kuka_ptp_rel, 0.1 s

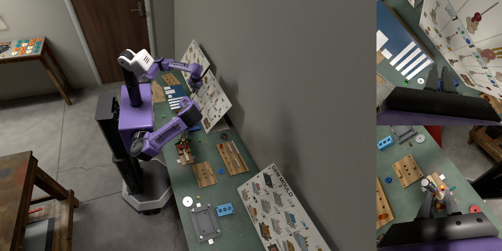R joints 129 -4 58 109 -14 -105 44, 303 -48 149, -15 -57 -81, -96 26 0, 29. L joints 72 70 121 120 -44 -135 -33, 441 301 202, 6 8 -99, 76 -65 0, 13. Torso joints 730. Base. Camera 177 -778 1171, 13 62 -78, 99 -16 4

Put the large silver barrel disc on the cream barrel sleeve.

R: PTP_REL {A1 -1.12, A2 -2.29, A3 0.39, A4 -4.81, A5 1.18, A6 -2.82, A7 -0.66}
L: PTP_REL {A1 -0.03, A2 -0.06, A3 0.00, A4 -0.15, A5 -0.04, A6 0.00, A7 -0.09}
